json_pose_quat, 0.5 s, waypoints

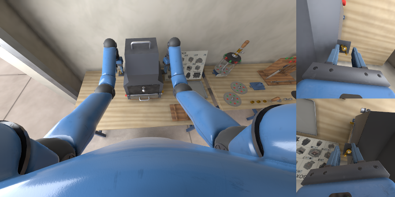R 683 -203 300, 0 0 -100, -39 92 0, 36. L 697 197 299, 0 0 -100, 2 100 0, 40. Base. Camera 95 -4 905, 48 -3 -88, -6 -100 0
{"right": {"position": [0.683, -0.203, 0.300], "rotation": [0.001, 0.197, -0.980, 0.001], "gripper": 0.036}, "left": {"position": [0.697, 0.197, 0.299], "rotation": [0.001, -0.010, -1.000, -0.002], "gripper": 0.040}, "base": [0.000, 0.000, 0.000]}

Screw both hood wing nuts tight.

{"right": {"position": [0.695, -0.193, 0.300], "rotation": [-0.002, 0.578, -0.816, 0.001]}, "left": {"position": [0.704, 0.193, 0.279], "rotation": [0.002, 0.044, -0.999, -0.002], "gripper": 0.036}}
